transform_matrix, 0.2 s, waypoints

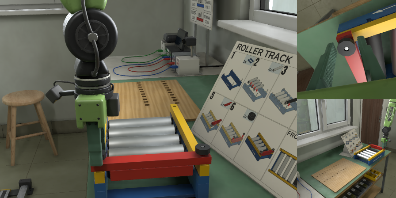R 618 -129 111, 0 0 -100, 48 88 0, 39. Base. Camera 427 -699 434, 44 84 -32, 88 -47 -2
matrix: -0.880 0.475 -0.001 0.618 0.475 0.880 0.000 -0.129 0.001 0.000 -1.000 0.111; gripper: 0.039
base: 0.000 0.000 0.000

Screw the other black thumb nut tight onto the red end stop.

matrix: -0.880 0.474 -0.001 0.617 0.474 0.880 0.000 -0.129 0.001 0.000 -1.000 0.111; gripper: 0.000
